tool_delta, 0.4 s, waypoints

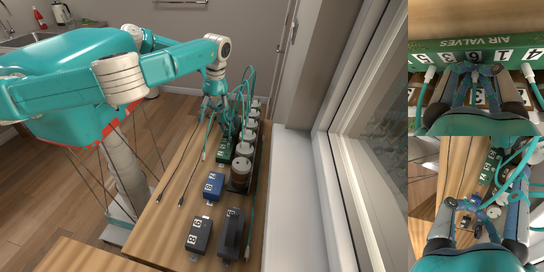R 23 404 608, -2 100 2, 76 3 -65, 1, tips 0 -6 112, 83 0 119, 0 8 112, -75 0 122. L 111 622 736, 34 92 -18, -34 30 89, 7, tips 0 8 122, 10 0 122, 0 -12 123, -10 0 122. Base. Camera 672, -2 66 75, 100 4 0

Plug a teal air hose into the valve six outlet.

R501502501500500500499t500508494i502500499m500488491r500500500 L499499498499501500493t500480486i472500478m500530478r528500479 B500500500
